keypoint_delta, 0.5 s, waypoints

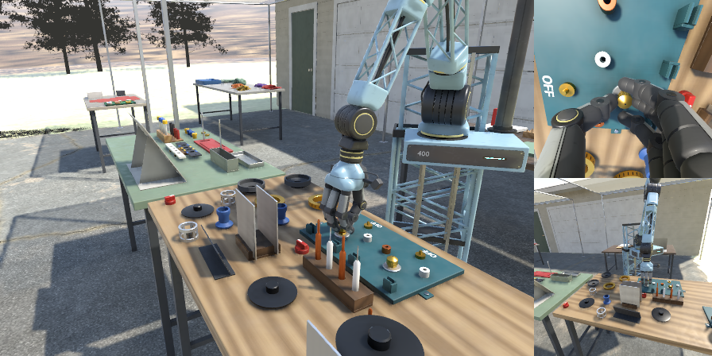R 198 452 896, -7 100 -5, -83 -9 -55, 19, tips 0 -19 175, 30 1 176, 0 23 178, -30 3 175. Base. Camera 1362, -1 33 94, 100 3 0

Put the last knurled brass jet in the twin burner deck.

R502500488485499490505502549t500507498i500500500m500488496r500500500 B500500500
